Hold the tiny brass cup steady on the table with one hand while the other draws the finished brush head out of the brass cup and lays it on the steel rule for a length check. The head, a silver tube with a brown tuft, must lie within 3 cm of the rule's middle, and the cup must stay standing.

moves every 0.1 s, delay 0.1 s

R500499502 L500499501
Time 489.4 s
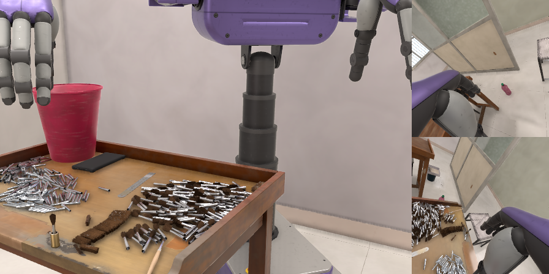C514 R413530460501600500527500404168t526481716i537682718m507683719r478684713l451681680e386373581 L589524456500600500473500596168t526519716i537318718m507317719r478316713l451319680e688472544

Li499500500m500503500
Li497500500m500534497r500518502l500504502
R499499501 Li493500500m501575473r501572489l503539511
Li492500499m503593433r503602448l510593492
Li493500499m503565427r504584408l513604443
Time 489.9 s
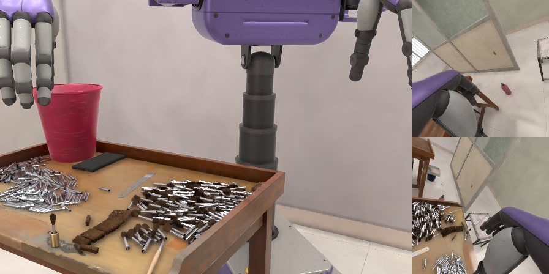C514 R413530460500600500527500404168t526481716i537682718m507683719r478684713l451681680e386373581 L589524456500600500473500596134t526519716i530319718m508398687r478394696l455370690e688472543

Lm503526450r503536421l508564421
Lm501506481r501506460l502516440
Lm500502489l500499478
Lm500500492r501500497
Ll501500497
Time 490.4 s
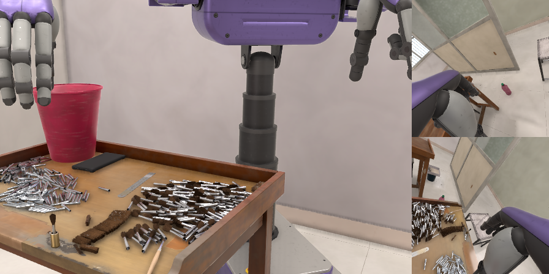C514 R413530460500600500527500404168t526481716i537682718m507683719r478684713l451681680e386373581 L589524456500600500473500596119t526519716i526323719m510424633r482430617l462434609e688472543

Ll501499497
hold
Rm500499500 Ll501499498
Ri497500500m500479501r500489501l500498501 Ll500499498
Ri493500500m501425477r500444495l503469511
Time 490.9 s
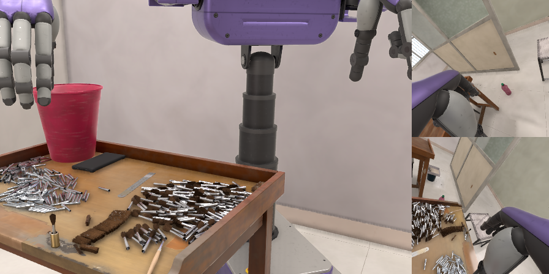C514 R413530460500600500527500404168t526482716i537682718m507682719r478683713l451681680e386373581 L589524456500600500473500596119t526519716i526323719m511424630r483430616l463432605e688472543

Ri491500499m503402435r503395453l509416499
Rm503427422r504409417l512394454
Rm503472445r504453421l508429416
Ri499500500r502491459l504476436
Rm501499490r501499489l499503472
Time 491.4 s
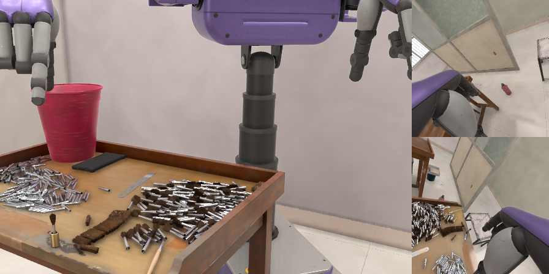C514 R413530460500600500526500404122t526481716i527682717m511576637r482570625l462566613e386373581 L589524456500600500473500596119t526519716i526323719m511424630r483430616l463432605e688472543

Rm500500493r501500496l500502493
Rr500500496l501502495
Rr500501493l501500496
Rr500500496
R499499500t500506502i499487502r500501497 L498499502t500494502i500507501
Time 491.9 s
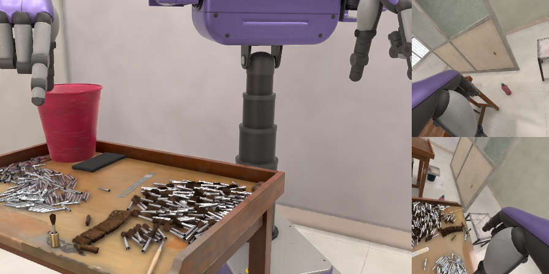C514 R413530460500600500527500404122t526481716i527682717m511576630r483570617l463569605e386373581 L589524456500600500473500596119t526519716i526323719m511424630r483430616l463432605e688472543

R499500498500501499500t500512502i499481502 L493500502500500501500t500489501i500512500
R499501494500502498500t500511501i500484501 L485501501499501502500t500488501
R499503489499503497500t500511500i500489500 L476502501499502504500t500488500i500503498
R500506484499505497500t499510500i500489500 L467503501499503506500t500489500i500507499
R500508480499506496500t500511500i500488500 L459505501499503507500t500488500i500512500e482514494
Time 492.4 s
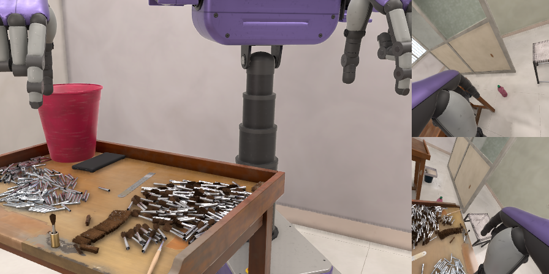C514 R413532455504600500522499402092t526498718i526657720m511576630r483571616l463569604e385376576 L579525456494600499476499597094t526501718i526337719m511424630r483430616l463432605e684476542

R500509478499506495500t500511500i500489500 L454507501499503508500t500488500i500512500e478515493
R499510478499507494500t500510500i500488500 L451507501499503509500t500489500i500512500e478519494
R500512478498508494500t500510500i500488500 L450507501498503509500t500489500i500512500e477521495
R502513477498508495500t500510500i500488500 L450508501498504509500t500490500i500512500e478522496
R502514478498507495500t500510500i500488497 L450509501498504510500t500490500i500512500e478523497
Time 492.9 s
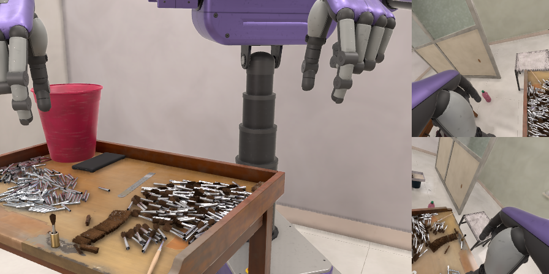C514 R414538443514599500510499401068t526514718i526639720m511576630r483571616l463569604e383382568 L555528456481598500482497598068t526484718i526356719m511424630r483430616l463432605e673481539

R501515479497507495500t500510500i500488490 L451511501498503510500t500490500i500512500e480525499
R501515480497508495500t500510500i501488483 L450510501497503510500t500490500i500512500e480525500
R502517482497508495500t500510500i502489483 L450511502497503510500t500490500i500512500e479526501
R503517481497508495500t500511495i502490489 L451512501497503511500t500490500i500512500e482519500
R503519483497508494500t500511489i502490496 L451514501497503511500t500490500i500512500e488501498
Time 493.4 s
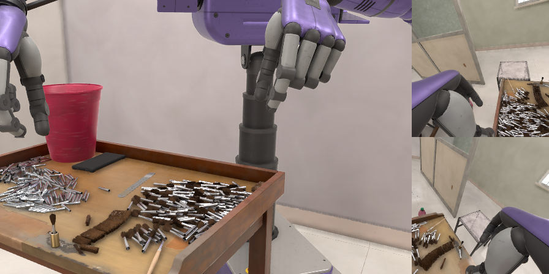C514 R416548429524597496495497400038t527532717i529617699m511576630r483571616l463569604e380393554 L524535457464593501490495599040t526467718i527377720m511424630r483430616l463432605e657491537

R503520484498508494500t501511485i501492499e494532473 L452514501497503510500t500490500i500512500e489485495
R503521486497508495500t502510483e494533474 L453514501497503510500t500488500i500512500e488479494
R504524486497508495500t502510488 L454516501498503511500t500487500i501513500e486487496
R504526488498508494500t501508494 L455519500498503511500t500487500i500506500e481509499
R504523489498508494500t501507499 L457521500498502510500t500488500i501504500e478527502
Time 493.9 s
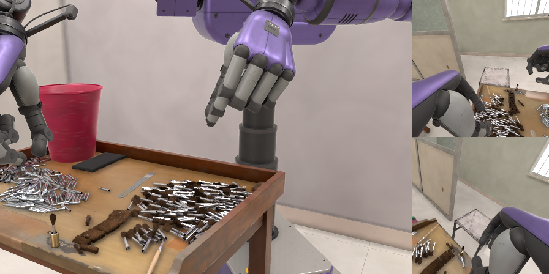C514 R419560420533594492481498402018t529549696i530611698m511576630r483571616l463569604e375407546 L497545457449586503498496600012t526448718i528395720m511424630r483430616l463432605e648483534

R504522492498507495500t500506500 L458521502498502510500t500499499i500504499e477536505
R505522494497507495500t499496502i500496499m500500499r500500498l501500499e491539484 L460522502497502510500t500493498i501511497m500500497r500499497l501499497e477536506
R504521495497507495500t500502500i500499500m500501500r500500499l501500500e490540487 L463525500497501509500t499496500i499500500m500500501r499500500l501500500e478535508
R503521498498507496500e492537487 L466527502497501509500t500493499i500504499m500500499r500500499l501500499e480536509
R503518498498506496500e494535488 L471525502497501508500t501489497i501509497m500500495r500499495l500499496
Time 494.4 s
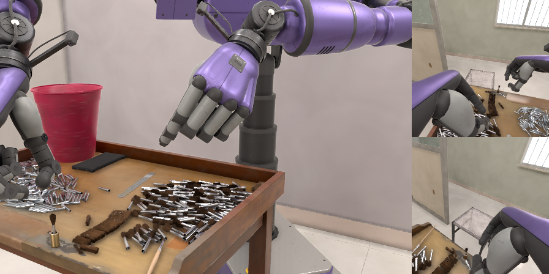C514 R421573415540591486469499405013t529553697i530610698m511576629r483570615l463569604e370423543 L474557457437578505505497600001t526439717i528400719m511424629r483430615l463432604e635497537

R504516499498505496500m500500501 L477524501498501507500t500501501i499497501m500500501r500500501l500500501
R503515500499505496500 L482523501498500507500i499492502e485537513
R502513500499504497500 L486522501498500506500t499506502m500500504l500500503e487535513
R502509501499503498500 L490519502498499505500l500500501e490526511
R501505501499503498500 L493514501499499504500e492517507
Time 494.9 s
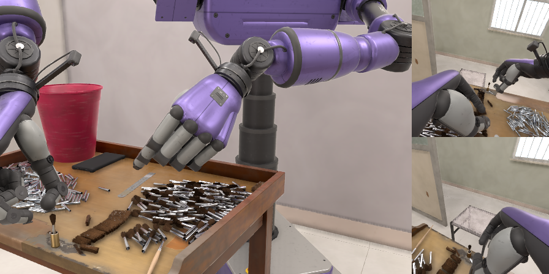C514 R424581414544588482462500407012t529555696i530610698m511576630r483570615l463569604e366433542 L464568457430572507508499600002t526439718i528398719m511424630r483430616l462431604e628509541

R500502502 L495509502
R499501502e504512490 L498505501499499501500l501500500
Re505510489 L500501502
hold
R499497502499500500500
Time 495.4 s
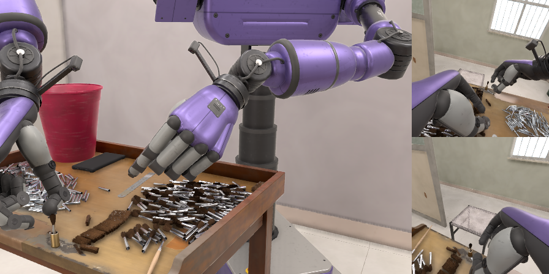C514 R424583414545587481460500408012t529555696i530610698m511576630r483570615l463569604e364439544 L462572458428569505508500600003t526439717i528398719m511424630r483430616l463431605e627515544

hold
hold
R499497501
hold
R498496502 L500499502
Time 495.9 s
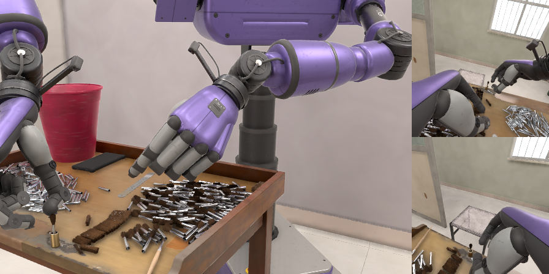C514 R424583414545587480460500408012t529555696i530610698m511576630r483570615l463569604e363439544 L462572458428569505508500600003t526439717i528398719m511424630r483430616l463431605e626515544

L500499503
R498496502
R498497502
hold
L500499502
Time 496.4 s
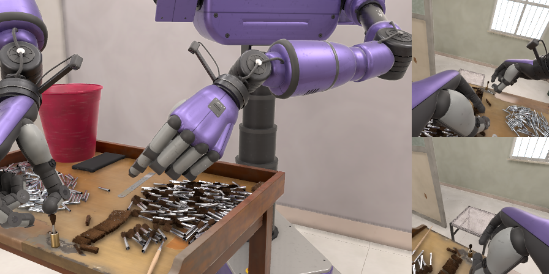C514 R424582414545587480460500408012t529555696i530610698m511576630r483570615l463569604e363439545 L462572458428569505508500600003t526439717i528398719m511424630r483430616l463431605e627515544

R500500501
R504504499
R508508498
R510511497500501500500e517508474
R510511498
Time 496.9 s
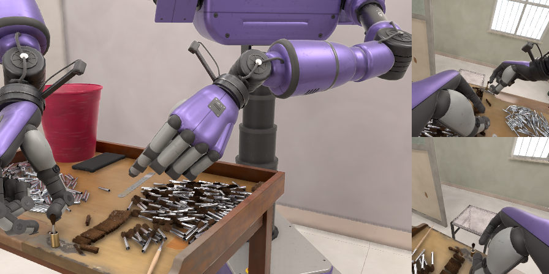C514 R427586412545588481460501408012t529555696i530610698m511576630r483570615l463569604e366441540 L462572458428569505507500600003t526439717i528398719m511424630r483430616l463431605e627515544

R509511498
R505509499
R503505500
R502501501
hold
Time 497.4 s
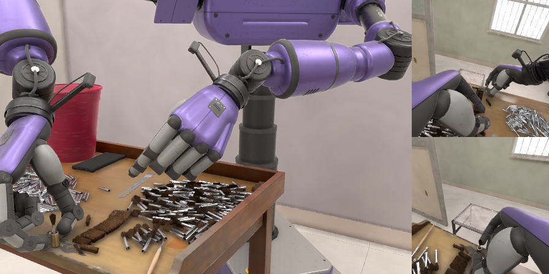C514 R431591411544588481460500408012t529555696i530610698m511576630r483570615l463569604e367445537 L462571458428569505508500600003t526439717i528398719m511424630r483430616l463431605e627515544

R499498501
hold
Rt500504500i500495500
hold
Ri500494500
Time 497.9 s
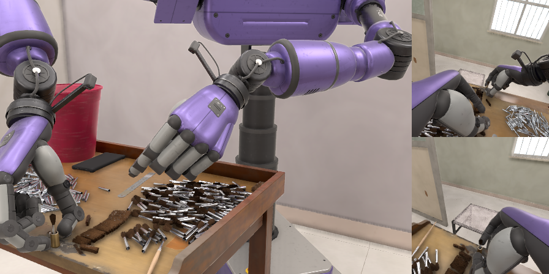C514 R431592411545587481460500408008t529558696i530607699m511576630r483570615l463569604e367446537 L462571458428569505508500600003t526439717i528398719m511424630r483430616l463431605e627515544

Rt500503499i501494499
Ri501494499
Rt500502500i501494500
Rt500502500i501495500m499500500
Rt500503500i501495500
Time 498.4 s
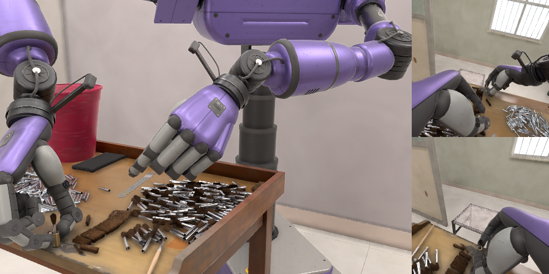C514 R431591411545587480460500408001t529561696i531600698m511576630r483570615l463569604e367446537 L462571458428569505508500600003t526439717i528398719m511424630r483430616l463431605e627515544

Rt500499500i500499499
Rt500501499i500497498m500500498r500500499l500500499
Rt501503498i500496497m501499494r500500495l500500496
R499498501i500496498l501501495
Rt500504499i500496499m500500494r500500495l501501496
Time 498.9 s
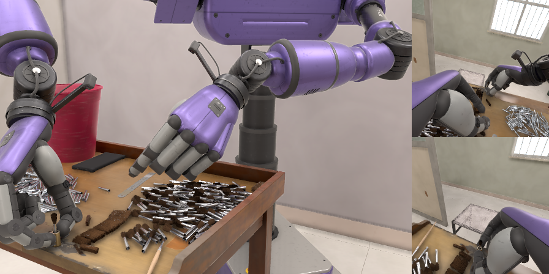C514 R431592411545587480460500408000t530562695i532598697m511575625r483570611l463569600e367446537 L462571458428569505508500600003t526439717i528398719m511424630r483430616l463431605e627515544

Rm500500494r500500495l501501496
Rm500500494r499501495l501501496
Rt501504499i501496498m500500495r499501495l501501496
Rm500500495r500501495l500501496
R499497501m500500495r500501495l500501496
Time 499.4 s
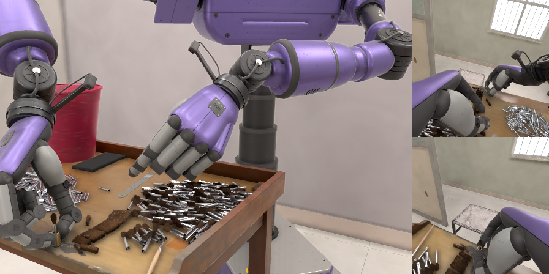C514 R431592411545587480460500408000t529562695i532597698m511575617r483571605l463571595e367446537 L462571458428569505508500600003t526439717i528398719m511424630r483430616l463431605e627515544

R499494502m500501496r500501495l500501496
R499490502
R499488503m500502498r499502498l500502498
R499490503
Rm500502498r499503499
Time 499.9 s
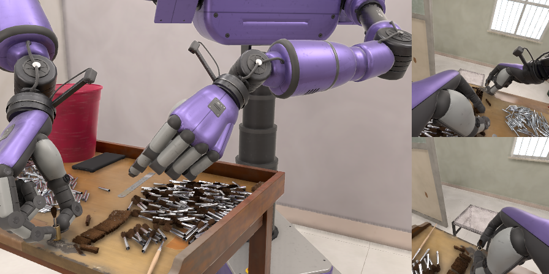C514 R431588411544587480459500409000t529562695i532597698m511577611r483572599l462573590e366444538 L462571458428569505508500600003t526439717i528398719m511424630r483430616l463431605e627515544

hold
hold
hold
R500497507500497500500
R501497512500495500500
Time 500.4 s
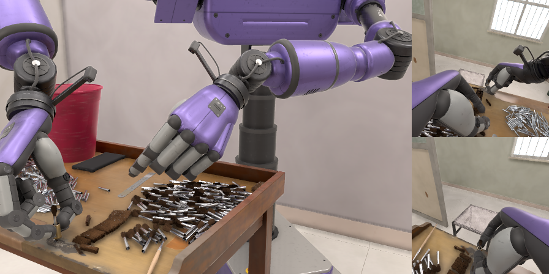C514 R432588412545587481461500408000t529562695i532597698m511579610r482574598l462574589e366443539 L462572458428569505508500600003t526439717i528398719m511424630r483430616l463431605e627515544

R502496521500493500500
R505496528500491500500
R507495534500490500500
R508495538500490500500
R510495540501490499500e496496508
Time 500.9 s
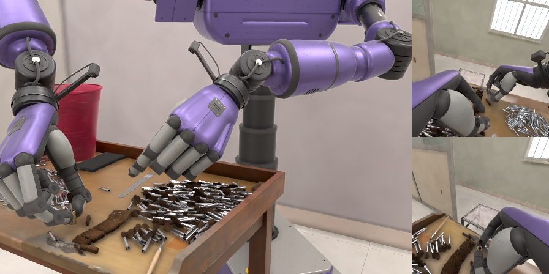C514 R436587428546588487476499403000t529562695i532597698m511579610r482574598l461574589e359444550 L462572458428569506508500600003t526439717i528398719m511424630r483430616l463431605e627515544

R511496540502490499500e499493504
R511496539502490499500e501492501
R511496537502489500500
R511497535502489500500
R511499532502490500500
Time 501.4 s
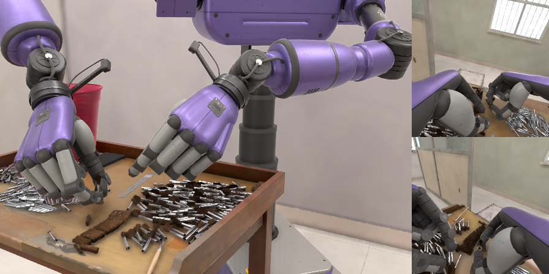C514 R443586446548588495492499400000t529562695i532597698m511579610r482574598l461574589e355443558 L462571458428569506508500600003t526439717i528398719m511424630r483430616l463431605e627515543

R510501529502492500500
R508503525502494499500
R505506519
R501509512501499500500
R499508507
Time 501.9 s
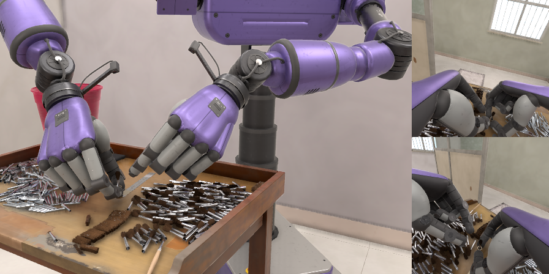C514 R450590458548588501502500400000t529562695i532597698m511579610r482574598l461574589e353446561 L462571458428569505508500600003t526439717i528398719m511424630r483430616l463431605e627515544

R498504505
hold
R496497503
hold
hold
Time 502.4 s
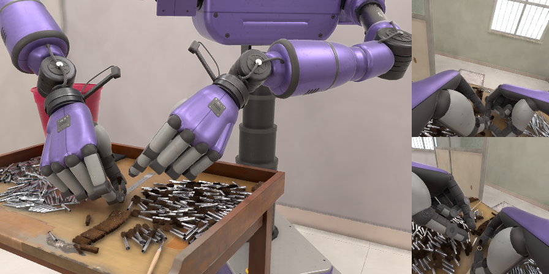C514 R450592458548588502502500400000t529562695i532597698m511579610r482574598l461574589e353447561 L462571458428569505508500600003t526439717i528398719m511424630r483430616l463431605e627515544

hold
hold
hold
R498498503
hold
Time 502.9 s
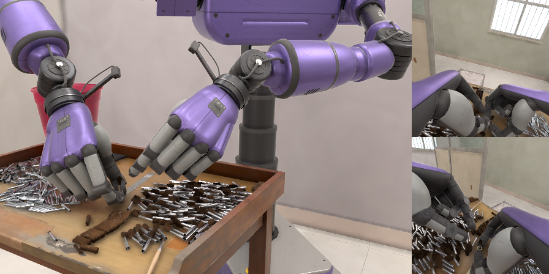C514 R450592458548588502502500400000t529562695i532597698m511579610r482574598l461574589e353447561 L462571458428569505508500600003t526439717i528398719m511424630r483430616l463431605e627515544

hold
hold
L495505502
L491510501
L487513501
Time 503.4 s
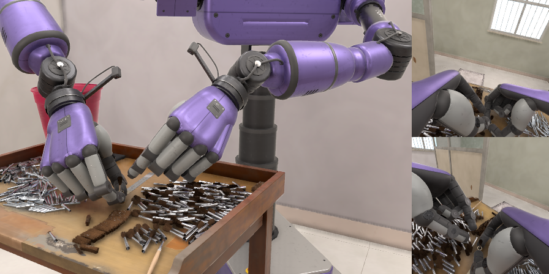C514 R450592458548588502502500400000t529562695i532597698m511579610r482574598l461574589e353448561 L460574458428569506508500600003t526439717i528398719m511424630r483430616l463431605e624515544

L485512501
L484510502
L486508502
L489505503
L494502502
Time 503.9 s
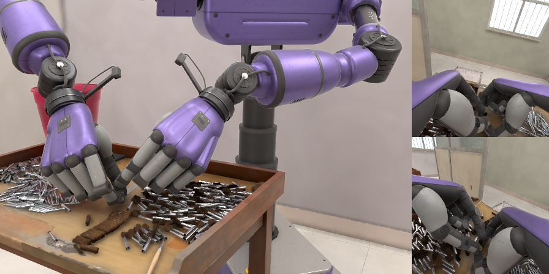C514 R450592458548588501502500400000t529562695i532597698m511579610r482574598l461574589e353448561 L453579458428569506509500600003t526439717i528397719m511424630r483430616l463431605e615518547

L497500502
L498500502500500500500
L499500502
Lt501496500i500503500
R497497504 Li500504500
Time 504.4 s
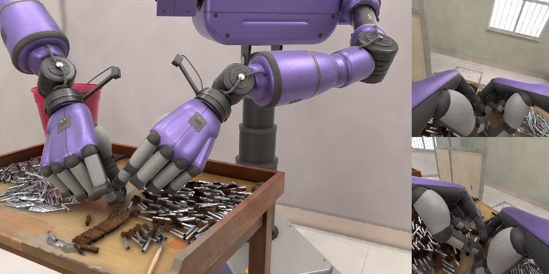C514 R450592458548588502502500400000t529562695i532597698m511579610r482574598l461574589e353448561 L452579458428569506508500600002t526439717i528398719m511424630r483430616l463431605e614518547

Lt500496500i500504500
Lt500495500i500504500
Li501504500
Lt500495500i501505500
Rt502504499i500497499r500501499 Lt500499500i500501500
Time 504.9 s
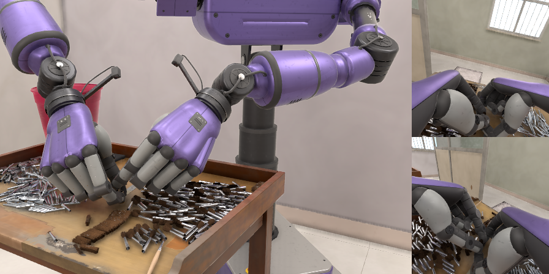C514 R450592458548588502502500400000t529562695i532597698m511579610r482574598l461574589e353448561 L452579458428569506508500600000t526434718i529404720m511424630r483430616l463431605e615518547

Lt500496498i500503498m500500497r500500498l500500498
Lt500495498i500504498m500501494r500500495l501500495
Lt500494498i501505499r500500495
Lm500500494r500500495l501499496
Lt500496499i500503499m500500495r500499495l501499496
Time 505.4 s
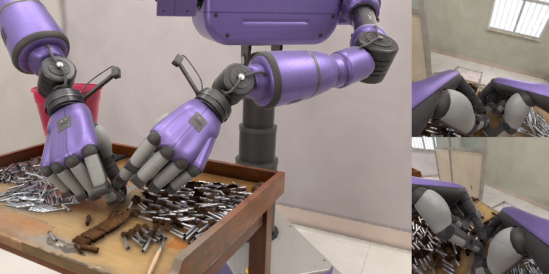C514 R450592458548588502502500400000t529562695i531597698m511579610r483575598l462574589e353448561 L452579458428569506508500600000t527434717i528404720m511425624r483430611l463431600e615518547

Lm500499496l500499496
Lt500495499i500504499m500499497r500498497l500499497
L499498502m500499497r499498497l500499498
L499495502t500496499i500503499
R497498503 L500491502r499499500l501500500e498492496
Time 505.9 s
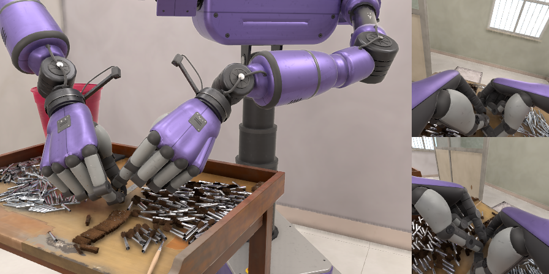C514 R450592458548588502502500400000t530562695i531597698m511579610r483575598l462574589e353448561 L452579458428569506508500600000t526434718i528405720m511423618r482428605l462429595e614518547

L500488502m500500501e499490495
L500486502l501501501e499490496
L499486503e499491496
L500487502e499492496
L500490502e498493497
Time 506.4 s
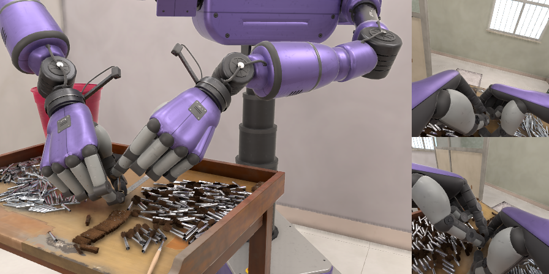C514 R450592458548588502502501400000t530562695i531597698m511579610r483575598l462574589e353448561 L452572458428569505508500600000t526433718i528404720m511423619r482428605l462430596e616514545

Lt501495499i501504499
Lt500496499m500500499r500500499
L500500502
Lm500501500r501500500
hold
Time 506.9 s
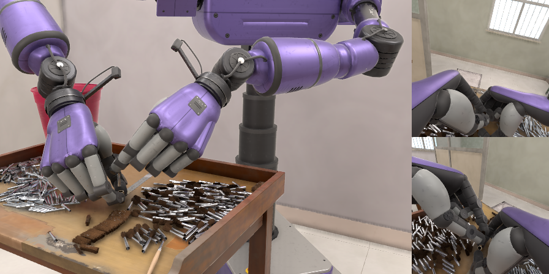C514 R450592458548588502502500400000t530562695i531597698m511579610r483575598l462574589e353448561 L452570458428569506508500600000t526433718i529404720m511423618r483428605l462430596e616513544

L501499502498502499500
L502499502496504498500
L505498501494507496500
L508497502492509495500
L510496503491511494500
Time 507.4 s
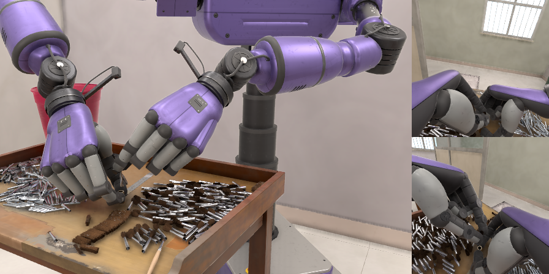C514 R450592458548588502502500400000t530562695i531597698m511579610r483575598l462574589e353448561 L454570458432573506518509598000t526433718i529404720m511424619r483428606l463430596e619509542

L511497506490512493500e510484493
L511496510490513493500t501495499r499500500e511496497
L509498514490513493500i500505499m500500499r499500499l500499499e511503500
L508499515489513493500m500499498r499499498e510496497
L504500518489514494500l501499498e508493497
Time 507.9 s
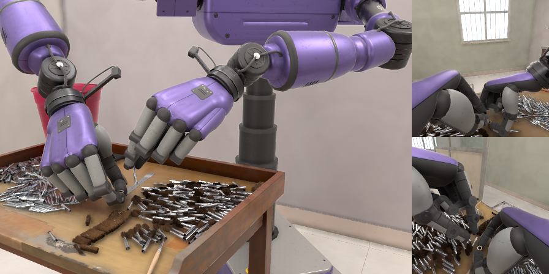C514 R451592458548588502502500400000t530562695i531597698m511579610r483575598l462574589e353448561 L460569462444583503542525587000t527433718i528404720m511423618r483427605l462429595e626507540

L503500518490514493500e506494498
L502501519490513493500e503496498
L500502521490513493500e502495498
L498502521490513493500e500496499
L498503520490514493500e499496499
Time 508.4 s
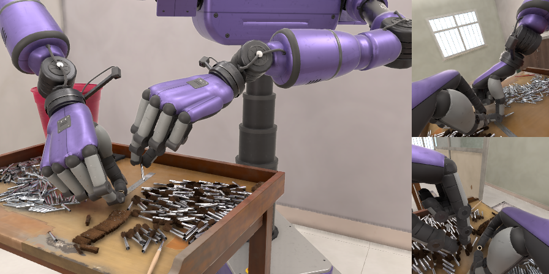C514 R450592458548588502502501400000t530562695i531597698m511579610r483575598l462574589e353448561 L462570471455589497565535568000t527433718i528404720m511423617r483427604l462429594e630507540

L498504520490514493500e498497499
L497504520491513493500e497497499
L496504520491513493500e496499500
L496505520490513493500e495499500
L496505519490513493500e495501501
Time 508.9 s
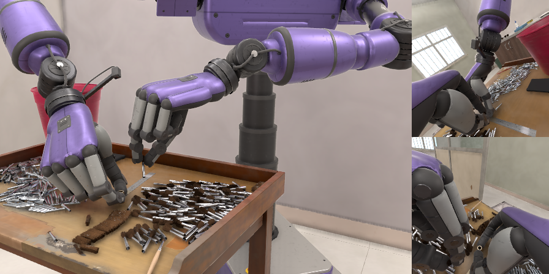C514 R450592458548588502502501400000t530562695i531597698m511579610r483575598l462574589e353448561 L461573479465593487583537541000t527433718i528404720m511423617r483427604l462429594e629508541

L495506519490513493500e494502501
L495507519490513493500e493497499
L495508518490513493500e493500501
L496507516490513493500e492503502
L497509515490513493500e492508504
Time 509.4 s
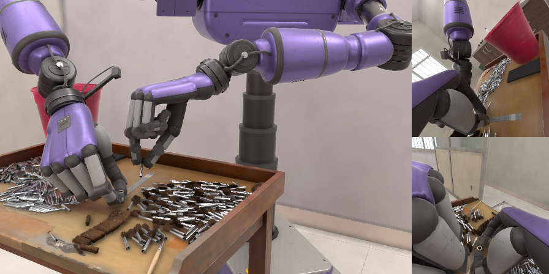C514 R450592458548588502502501400000t530562695i531597698m511579610r483575598l462574589e353448561 L459577487473593474594531511000t527433718i528404720m511423617r483427604l462429594e626509541

L497510513490512493500e492507503
L497511512490512493500e491506503
L497510510490512493500e491507504
L497509508491511494500e492504503
L498509508492510494500e492506503
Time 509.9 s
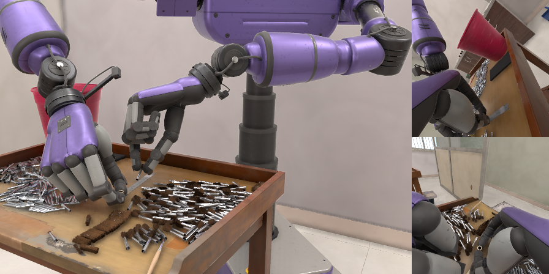C514 R450592458548588502502500400000t530562695i531597698m511579610r483575598l462574589e353448561 L458582492477589461597518484000t527433718i528404720m511423617r483427604l462429594e622512543

L499508506493509495500e493510505
L500508505495507496500e495508504
L500507503497504498500
L500506503499502499500
L500504502500501499500
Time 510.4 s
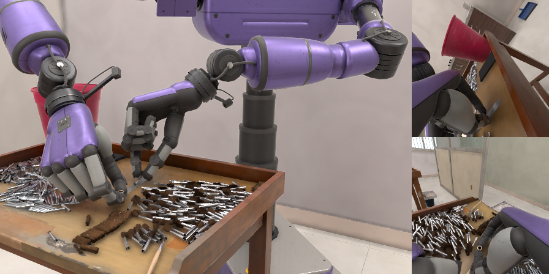C514 R450592458548588502502500400000t530562695i531597698m511579610r483575598l462574589e353448561 L458586493477586455595510472000t527433718i528404720m511423617r483427604l462429594e620514544

Rt500505499i501496499 L500503502t500496499i500503499l501500500
L500503502500500500500m500501501r500500501l501501501
hold
L500503501t502496499i501504498m500500501l501501502
Li501505498l501500501
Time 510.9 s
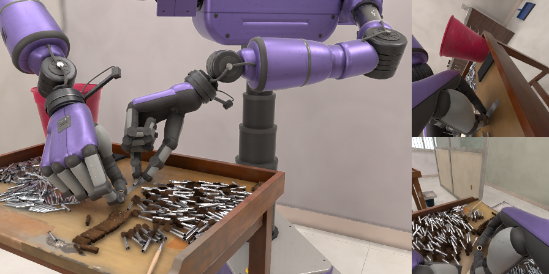C514 R450592458548588501502500400000t530562696i532598698m511579610r483575598l462574589e353448561 L458587493477586455595510471000t525433718i528404720m511423618r483427605l463430595e619514544

Lt502495498m500500499l501500500
Lr500500499l500499499
Lr500500498
L500503501m500500499
L501504501500500500500t502496499i500503499
